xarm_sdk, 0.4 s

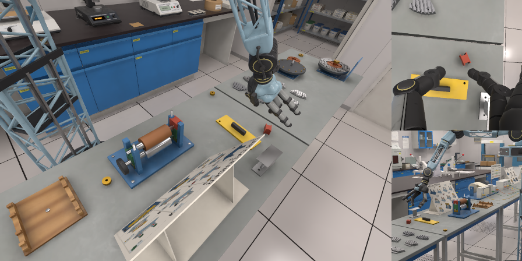R 895 121 155, 33 35 -88, 83 -55 9, 46, tips 0 -36 176, 30 124 157, 0 34 178, -30 125 157. Camera 700 -562 626, -8 70 -71, 97 20 9
arm.set_servo_cartesian([894.9, 120.9, 154.6, 174.0, -28.2, 59.5])
arm.set_gripper_position(257)
arm.move_thumb(0.0, -35.8, 175.7)
arm.move_index(30.3, 124.4, 157.0)
arm.move_middle(0.0, 33.5, 178.3)
arm.move_ring(-30.3, 124.8, 157.0)

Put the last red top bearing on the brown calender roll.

arm.set_servo_cartesian([949.4, 119.3, 121.9, 173.1, -26.1, 77.0])
arm.move_thumb(0.0, -35.4, 175.7)
arm.move_index(30.3, 124.0, 157.7)
arm.move_middle(0.0, 33.1, 178.2)
